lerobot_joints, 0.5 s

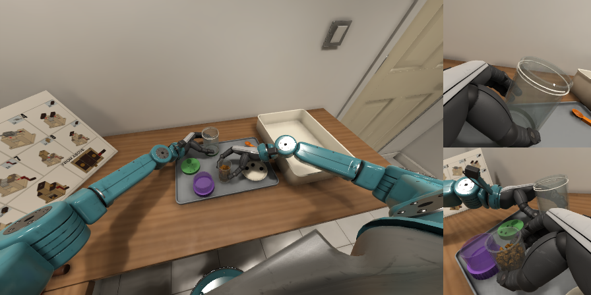R joints 18 58 -30 108 109 -37 5, 428 -171 876, -23 81 -53, 96 27 0, 42, tips 15 17 124, 21 74 126, 4 74 125. L joints 69 2 -85 52 118 -13 14, 580 -171 867, -21 -86 -47, -97 24 0, 59, tips 15 -9 124, 21 -82 125, 4 -83 125. Torso joints 278. Base. Head -24 47. Camera 152 -33 1333, 62 -28 -73, -41 -91 0
{"right_j1.pos": 18.3, "right_j2.pos": 58.0, "right_j3.pos": -30.2, "right_j4.pos": 108.1, "right_j5.pos": 108.9, "right_j6.pos": -36.9, "right_j7.pos": 5.3, "right_grip.pos": 43, "right_thumb_x.pos": 15.4, "right_thumb_y.pos": 17.1, "right_thumb_z.pos": 124.1, "right_index_x.pos": 21.5, "right_index_y.pos": 73.6, "right_index_z.pos": 125.6, "right_middle_x.pos": 4.1, "right_middle_y.pos": 74.0, "right_middle_z.pos": 125.5, "left_j1.pos": 68.9, "left_j2.pos": 1.9, "left_j3.pos": -84.7, "left_j4.pos": 51.8, "left_j5.pos": 117.9, "left_j6.pos": -13.1, "left_j7.pos": 14.4, "left_grip.pos": 62, "left_thumb_x.pos": 14.9, "left_thumb_y.pos": -8.5, "left_thumb_z.pos": 124.3, "left_index_x.pos": 21.1, "left_index_y.pos": -82.2, "left_index_z.pos": 125.5, "left_middle_x.pos": 3.9, "left_middle_y.pos": -83.1, "left_middle_z.pos": 125.3, "t1.pos": 278.5, "forward.pos": 0.0, "left.pos": 0.0, "turn_left.pos": 0.0, "pan.pos": -24.3, "tilt.pos": 47.3}

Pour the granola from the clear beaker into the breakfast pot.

{"right_j1.pos": 24.5, "right_j2.pos": 63.6, "right_j3.pos": -29.0, "right_j4.pos": 115.6, "right_j5.pos": 103.2, "right_j6.pos": -36.2, "right_j7.pos": 15.2, "right_grip.pos": 28, "right_thumb_x.pos": 16.3, "right_thumb_y.pos": 30.3, "right_thumb_z.pos": 122.0, "right_index_x.pos": 21.1, "right_index_y.pos": 64.4, "right_index_z.pos": 124.1, "right_middle_x.pos": 4.2, "right_middle_y.pos": 67.9, "right_middle_z.pos": 124.2, "left_j1.pos": 68.9, "left_j2.pos": 1.9, "left_j3.pos": -84.8, "left_j4.pos": 51.9, "left_j5.pos": 117.9, "left_j6.pos": -13.1, "left_j7.pos": 14.3, "left_grip.pos": 46, "left_thumb_x.pos": 16.3, "left_thumb_y.pos": -37.5, "left_thumb_z.pos": 119.6, "left_index_x.pos": 20.2, "left_index_y.pos": -62.8, "left_index_z.pos": 122.7, "left_middle_x.pos": 4.1, "left_middle_y.pos": -72.7, "left_middle_z.pos": 123.4, "t1.pos": 278.5, "forward.pos": 0.0, "left.pos": 0.0, "turn_left.pos": 0.0, "pan.pos": -24.2, "tilt.pos": 47.3}
